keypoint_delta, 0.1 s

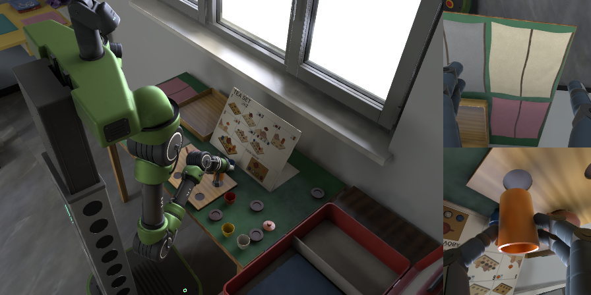R -10 1228 1157, 0 82 57, -100 1 -1, 40, tips 0 -29 145, 12 28 146, -12 29 146. L -518 1114 1598, 0 100 0, -65 0 76, 126, tips 0 75 145, 12 -74 147, -12 -74 147. Base. Camera 1338, 0 69 73, 100 0 0

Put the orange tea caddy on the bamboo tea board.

R495520502484500499514500500t500512497i500491498m500490498 L500500500500500500500500500 B500500500
